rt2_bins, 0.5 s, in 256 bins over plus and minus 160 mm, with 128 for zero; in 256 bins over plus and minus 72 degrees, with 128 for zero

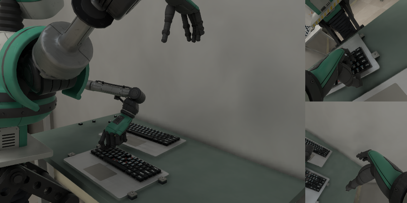R 418 -265 454, 0 0 -100, 100 0 0, 96, tips 15 -12 123, 21 106 124, 4 106 125, -13 107 122, -28 104 102. L 373 0 25, 6 7 -100, 100 1 6, 29, tips 16 -17 107, 16 -77 108, 6 -43 74, -10 -40 66, -21 -39 59. Base. Camera -252 -855 500, 67 69 -26, 72 -69 2

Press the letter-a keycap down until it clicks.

0 128 128 128 128 128 128 0 128 128 128 128 128 128 128 128 128 128 128 128 128 128 128 133 130 109 135 120 128 178 128 128 128 128 128 128 128 128 128 128 128 128 128 128 128 128 128 128
